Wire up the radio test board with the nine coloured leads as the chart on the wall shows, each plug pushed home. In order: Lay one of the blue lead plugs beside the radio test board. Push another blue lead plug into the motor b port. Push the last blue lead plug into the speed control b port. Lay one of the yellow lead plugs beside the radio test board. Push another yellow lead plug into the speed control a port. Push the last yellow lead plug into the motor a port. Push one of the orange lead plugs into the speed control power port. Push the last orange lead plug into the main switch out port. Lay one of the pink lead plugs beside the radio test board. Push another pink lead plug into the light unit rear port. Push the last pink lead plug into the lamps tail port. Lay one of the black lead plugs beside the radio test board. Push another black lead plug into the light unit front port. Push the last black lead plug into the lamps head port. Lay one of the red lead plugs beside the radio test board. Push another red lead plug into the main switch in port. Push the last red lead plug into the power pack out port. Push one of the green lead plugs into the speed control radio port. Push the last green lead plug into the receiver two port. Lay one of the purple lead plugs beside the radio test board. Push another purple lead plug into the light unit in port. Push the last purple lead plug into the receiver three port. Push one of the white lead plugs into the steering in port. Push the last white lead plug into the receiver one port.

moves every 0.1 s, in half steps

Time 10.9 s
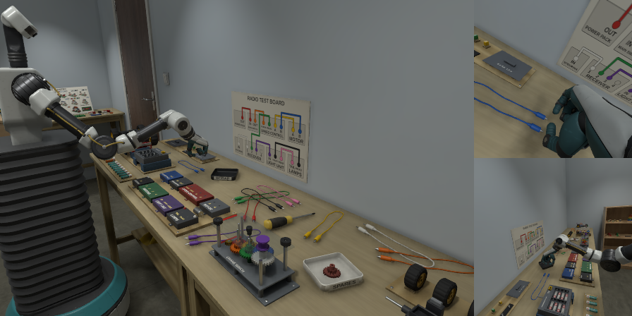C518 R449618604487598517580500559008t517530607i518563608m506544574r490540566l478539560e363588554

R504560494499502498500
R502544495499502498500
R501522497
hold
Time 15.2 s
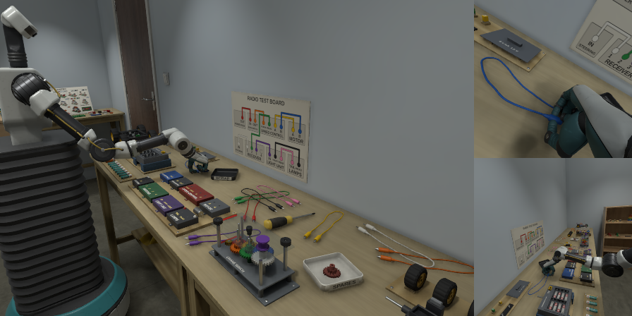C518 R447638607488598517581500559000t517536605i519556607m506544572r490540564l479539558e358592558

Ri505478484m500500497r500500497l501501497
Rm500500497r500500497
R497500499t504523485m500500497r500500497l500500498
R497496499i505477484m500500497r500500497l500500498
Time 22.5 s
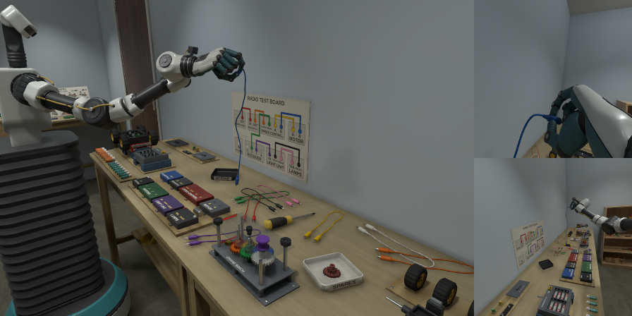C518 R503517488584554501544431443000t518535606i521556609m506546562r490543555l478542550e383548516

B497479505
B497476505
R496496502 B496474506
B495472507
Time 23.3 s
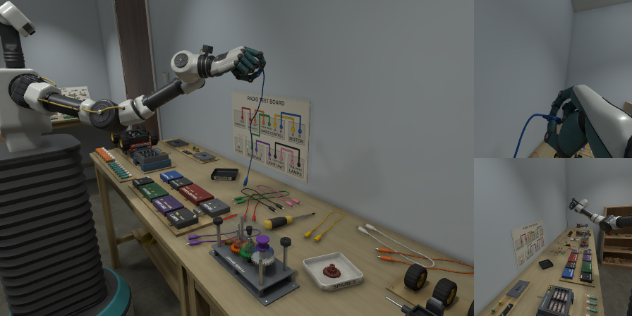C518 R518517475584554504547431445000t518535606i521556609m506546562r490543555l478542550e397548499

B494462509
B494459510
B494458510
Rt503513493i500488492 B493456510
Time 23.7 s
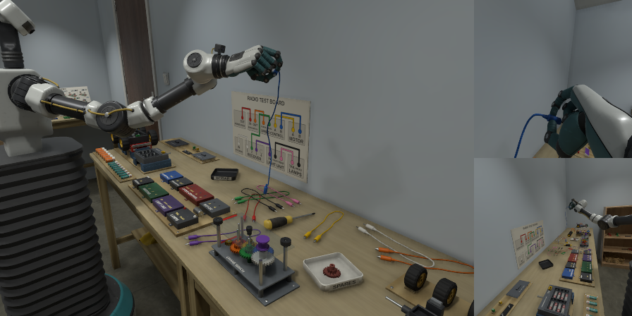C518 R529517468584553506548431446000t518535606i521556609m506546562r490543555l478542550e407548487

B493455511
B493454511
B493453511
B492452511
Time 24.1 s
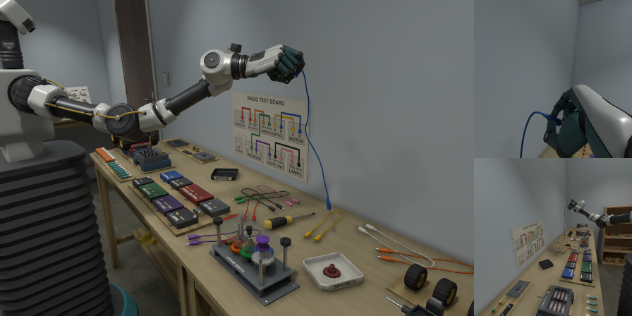C518 R542517458584554509550431447001t519535606i519556608m506546562r490543555l478542550e419548474

B492451511
B493452511
B493452512
B493452512
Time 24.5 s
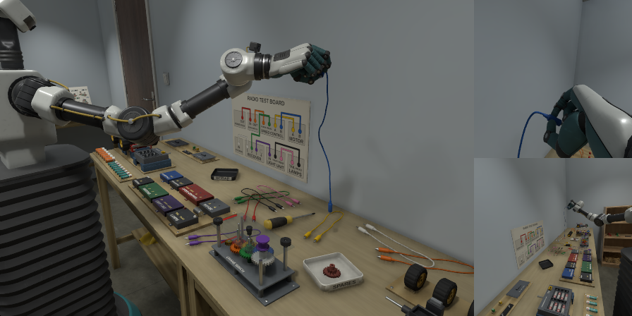C518 R556517448584554512552431449001t519535606i519556608m506546562r490543555l478542550e432548461

B493451512
B493452511
B493452511
B493452511
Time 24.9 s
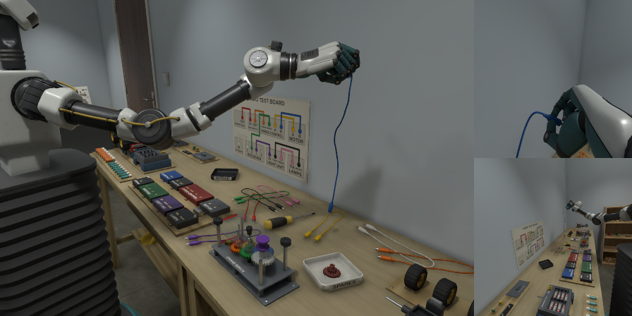C518 R570517440583554515553431451001t519535606i519556608m506546562r490543555l478542550e446548448

B493454511
B493454511
B493455510
B493457510
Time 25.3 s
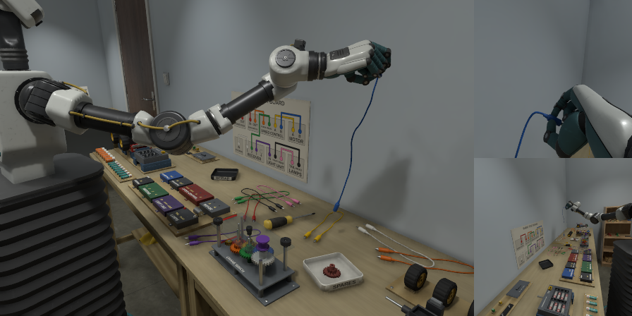C518 R584517432583554518555431453001t519535606i519556608m506546562r490543555l478542550e460548436

B493459510
B494460510
B494461509
B494463508
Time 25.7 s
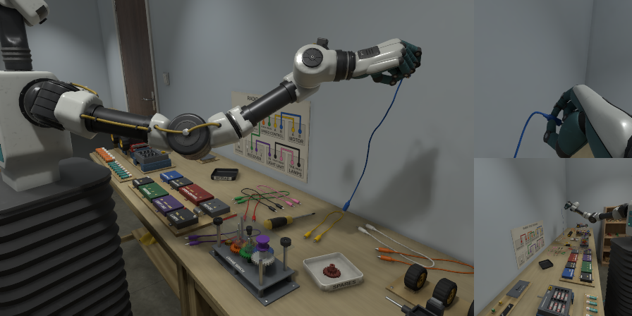C518 R596517426582554520556431454001t519535606i519556608m506546562r490543555l478542550e472548426

B495465508
B495467508
Rt500513493 B495470507
B495472507
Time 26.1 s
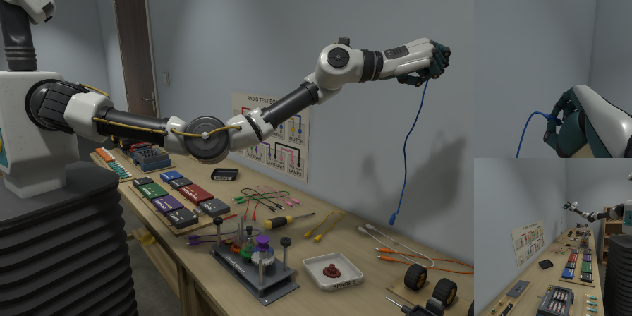C518 R606517420582554522557431456001t519535606i519556608m506546562r490543555l478542550e482548418

B496474506
B497477506
B497479505
B497482504
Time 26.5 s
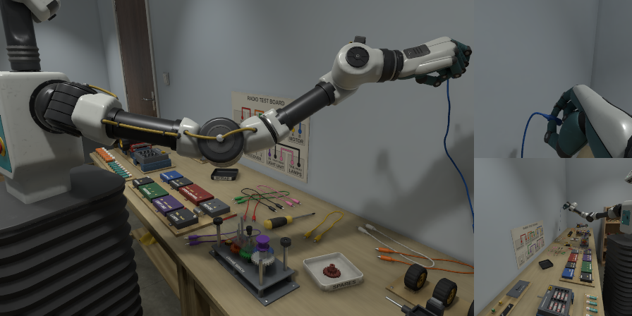C518 R613517417581554523558431456000t518535606i519556608m506546562r490543555l478542550e490548412

B497484503
B498487503
B499490503
B499493502
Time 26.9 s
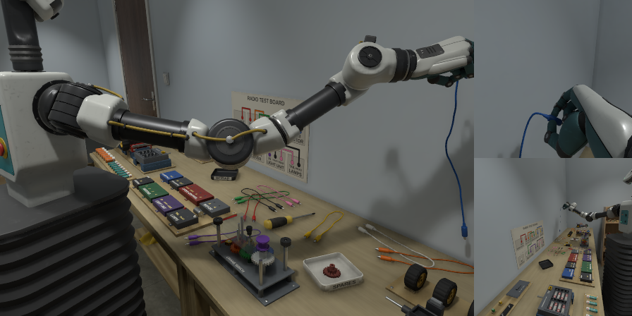C518 R618517415581554524558431457000t518535606i519556608m506546562r490543555l478542550e494548409

B499496501
hold
hold
hold
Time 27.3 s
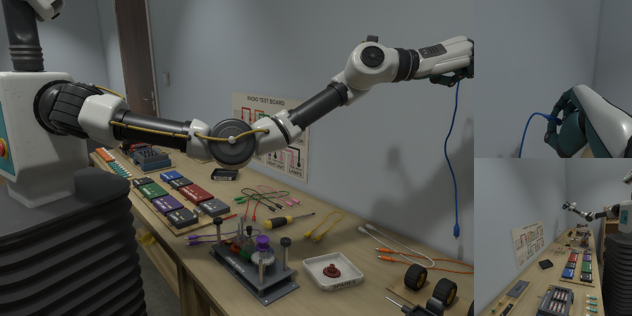C518 R618517415581554524558431457000t518535606i519556608m506546562r490543555l478542550e495548409

hold
hold
hold
hold
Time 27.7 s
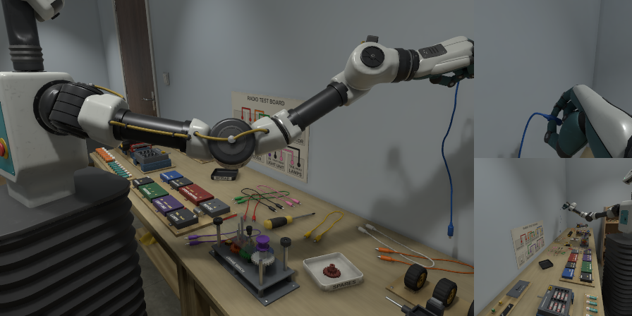C518 R619517415581554524558431457000t518535606i519556608m506546562r490543555l478542550e495548409

hold
hold
hold
hold
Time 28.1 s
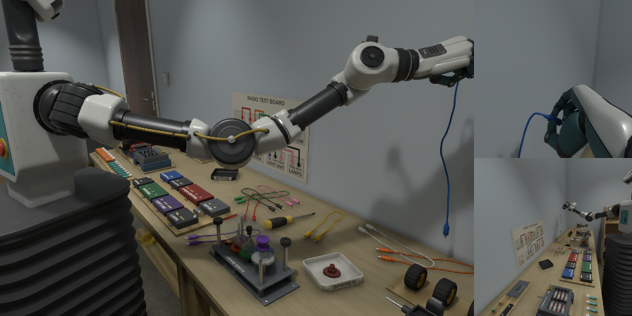C518 R619517415581554524558431457000t518535606i519556608m506546562r490543555l478542550e495548409

hold
hold
hold
hold
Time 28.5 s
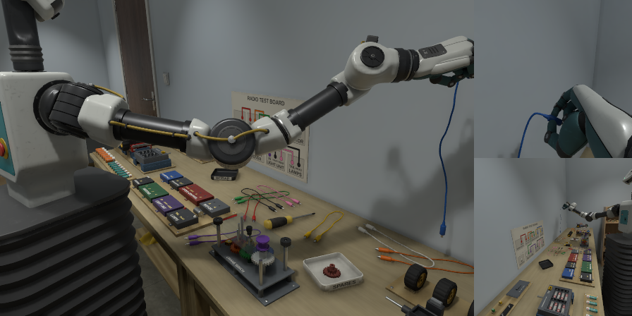C518 R619517415581554524558431457000t518535606i519556608m506546562r490543555l478542550e495548409

hold
hold
hold
hold
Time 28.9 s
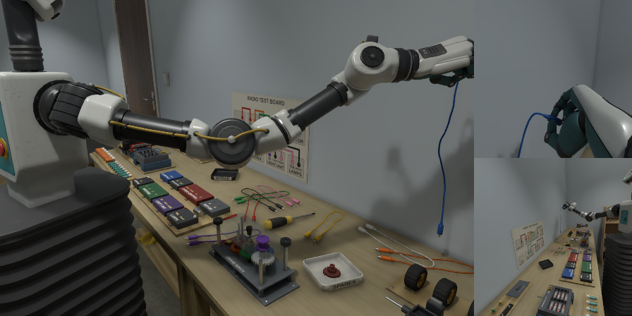C518 R619517415581554524558431457000t518535606i519556608m506546562r490543555l478542550e495548409

hold
hold
hold
hold
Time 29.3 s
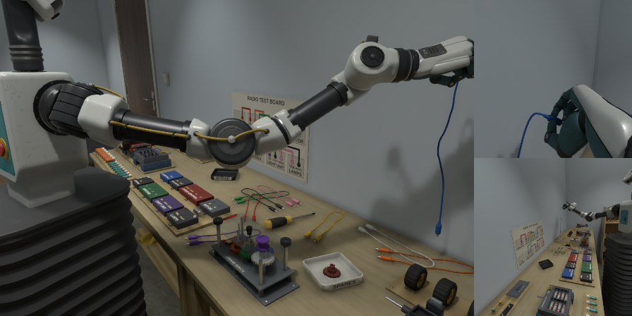C518 R619517415581554524558431457000t518535606i519556608m506546562r490543555l478542550e495548409

hold
hold
hold
hold
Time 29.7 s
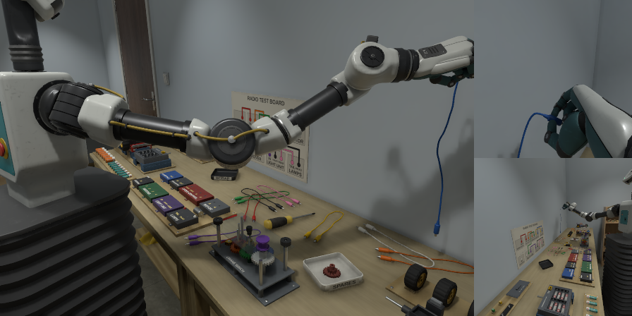C518 R619517415581554524558431457000t518535606i519556608m506546562r490543555l478542550e495548409

hold
hold
hold
hold
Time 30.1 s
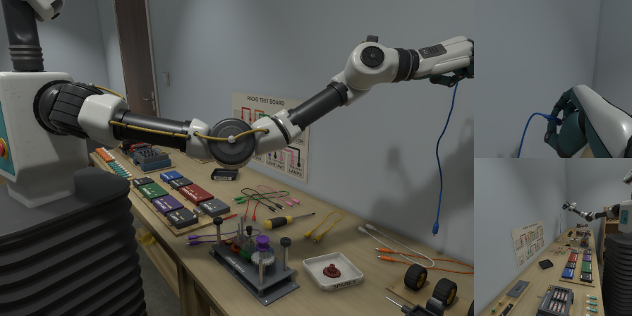C518 R619517415581554524558431457000t518535606i519556608m506546562r490543555l478542550e495548409

hold
hold
hold
hold
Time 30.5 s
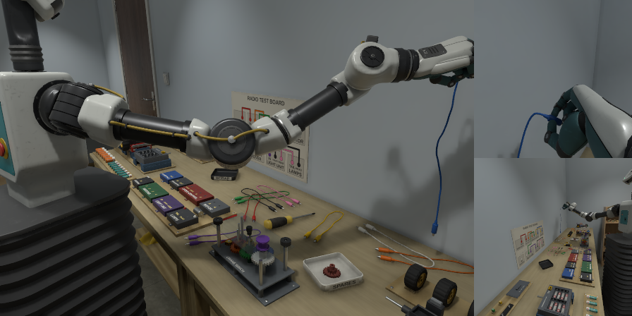C518 R619517415581554524558431457000t518535606i519556608m506546562r490543555l478542550e495548409

hold
hold
hold
R488496508
R480494518501498502500
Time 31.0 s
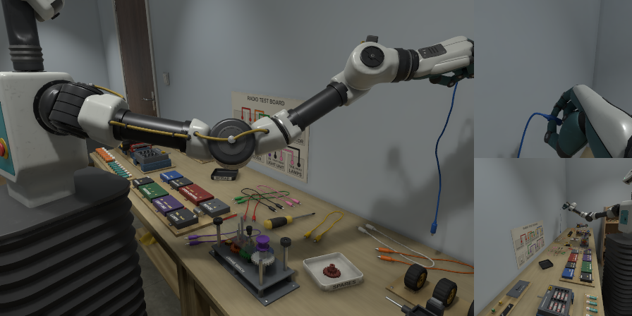C518 R618517415581554524558431457000t518535606i519556608m506546562r490543555l478542550e495548408

R458494547502492508500
R435494573502486513500
R421494593502482514500
R417494600501480517500t500515492i503485490r500500501
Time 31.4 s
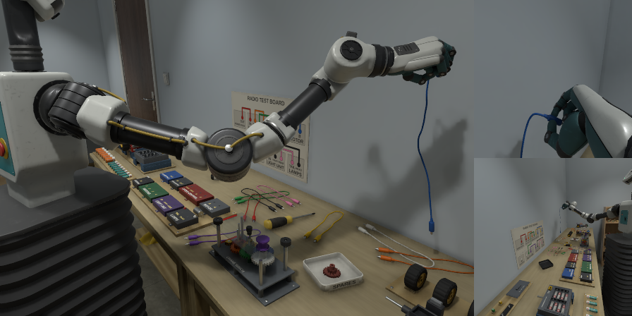C518 R608517428575559531566436461000t518535606i519556608m506546562r490543555l478542550e493553404

R418494601500478518500t501518490i504483488
R417496604500476518500t502520488i504481486
R417496604499476516500t503522486i504479484
R419494603497474517500t504524484i505478482
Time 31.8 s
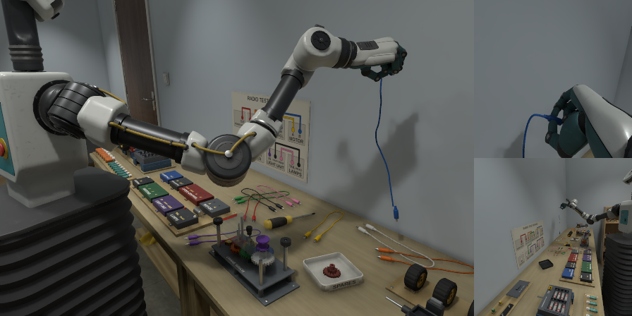C518 R591517449562567541578444472000t516535606i519556608m506546562r490543556l478542551e492557408

R418494601496472515500t504525483i505477481
R420492601496472515500
R418494601495470513500
R420494601494470512500
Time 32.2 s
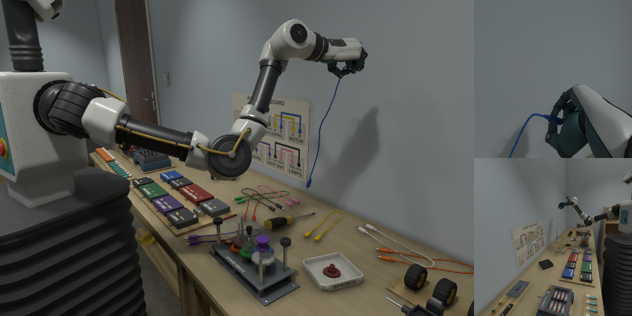C518 R577517467549573548586451487000t516536606i519556608m506546562r490543556l478542551e492559422

R420496601492468511500t503521486i504480484r500501499
R421494600491466509500t503517490i504483488m500500499l500501499
R419492603491464509500t503515491i503485490
R420494602490466507500t503513492i503487491
